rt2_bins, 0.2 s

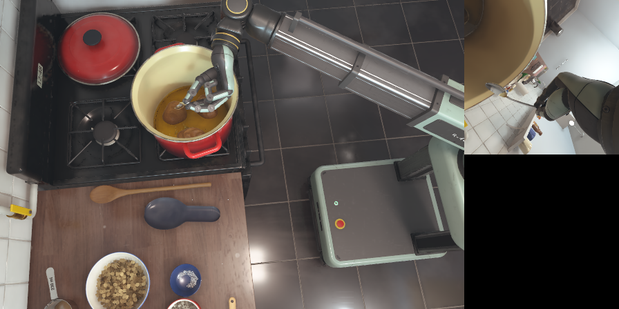R 791 -169 334, 84 54 5, -49 80 -34, 0, tips 14 40 124, 24 50 126, 6 53 125, -11 43 56. Camera 739 177 1059, -4 -29 -96, -100 10 1

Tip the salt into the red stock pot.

0 128 134 131 123 125 130 255 128 128 128 128 128 128 128 128 128 128 128 128
